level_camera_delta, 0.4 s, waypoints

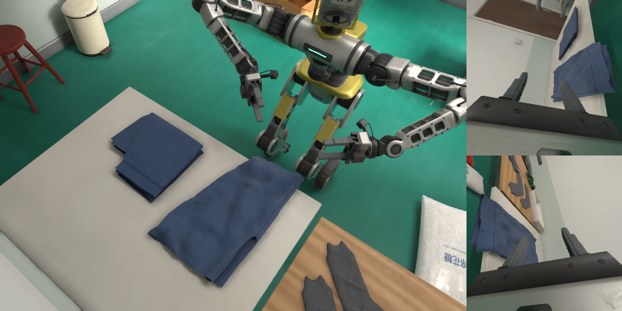R 105 859 768, 20 5 -98, -5 -100 -6, 67. L 302 873 625, -100 3 -6, 2 100 3, 65. Base. Camera 1052, 2 82 57, 100 -2 0

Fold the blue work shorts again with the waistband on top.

R500600500 L500601500
